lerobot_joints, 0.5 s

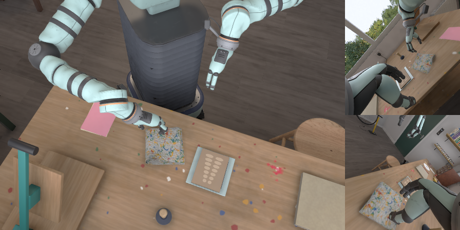R joints 42 66 -30 101 109 -75 -6, 512 -267 123, -1 -2 -100, 53 85 -2, 48, tips 13 9 104, 18 70 105, 4 70 105. L joints 93 44 -73 112 85 -73 70, 471 -30 212, 0 0 -100, -71 71 0, 48, tips 12 -9 104, 18 -69 105, 3 -70 105. Torso joints 217. Camera 888 -377 968, -41 20 -89, 42 91 1
{"right_j1.pos": 42.2, "right_j2.pos": 66.2, "right_j3.pos": -29.8, "right_j4.pos": 100.6, "right_j5.pos": 109.0, "right_j6.pos": -74.8, "right_j7.pos": -5.9, "right_grip.pos": 60, "right_thumb_x.pos": 12.8, "right_thumb_y.pos": 8.9, "right_thumb_z.pos": 104.1, "right_index_x.pos": 18.0, "right_index_y.pos": 69.7, "right_index_z.pos": 105.4, "right_middle_x.pos": 3.8, "right_middle_y.pos": 69.9, "right_middle_z.pos": 104.8, "left_j1.pos": 92.9, "left_j2.pos": 43.9, "left_j3.pos": -72.6, "left_j4.pos": 111.9, "left_j5.pos": 84.7, "left_j6.pos": -73.2, "left_j7.pos": 69.9, "left_grip.pos": 59, "left_thumb_x.pos": 12.3, "left_thumb_y.pos": -9.4, "left_thumb_z.pos": 104.3, "left_index_x.pos": 18.2, "left_index_y.pos": -69.3, "left_index_z.pos": 104.9, "left_middle_x.pos": 3.2, "left_middle_y.pos": -70.1, "left_middle_z.pos": 105.4, "t1.pos": 216.7}

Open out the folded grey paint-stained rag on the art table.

{"right_j1.pos": 45.2, "right_j2.pos": 50.4, "right_j3.pos": -37.2, "right_j4.pos": 90.2, "right_j5.pos": 102.3, "right_j6.pos": -74.4, "right_j7.pos": -17.6, "right_grip.pos": 60, "right_thumb_x.pos": 12.8, "right_thumb_y.pos": 9.0, "right_thumb_z.pos": 104.2, "right_index_x.pos": 18.1, "right_index_y.pos": 69.5, "right_index_z.pos": 105.4, "right_middle_x.pos": 3.8, "right_middle_y.pos": 69.7, "right_middle_z.pos": 104.8, "left_j1.pos": 93.0, "left_j2.pos": 43.9, "left_j3.pos": -72.6, "left_j4.pos": 112.0, "left_j5.pos": 84.7, "left_j6.pos": -73.2, "left_j7.pos": 70.0, "left_grip.pos": 59, "left_thumb_x.pos": 12.3, "left_thumb_y.pos": -8.9, "left_thumb_z.pos": 105.1, "left_index_x.pos": 18.4, "left_index_y.pos": -69.9, "left_index_z.pos": 105.6, "left_middle_x.pos": 3.1, "left_middle_y.pos": -70.4, "left_middle_z.pos": 105.3, "t1.pos": 216.7}
